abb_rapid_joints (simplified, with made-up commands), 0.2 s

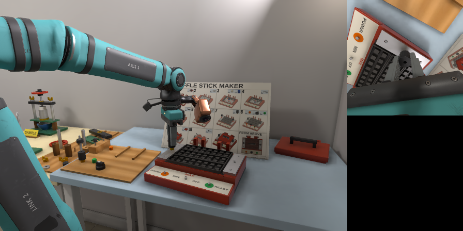R joints 30 -20 125 0 75 34, 388 -191 88, 0 0 -100, 90 44 0, 24. Camera -349 -310 368, 96 14 -24, 14 -99 -2
MoveAbsJ [30.3,-20.5,124.8,0.0,75.4,33.6], v10, fine, tool0;
g_MoveTo 23.9;

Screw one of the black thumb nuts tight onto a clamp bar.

MoveAbsJ [30.1,-20.5,124.9,0.0,75.5,56.7], v10, fine, tool0;
g_MoveTo 21.3;
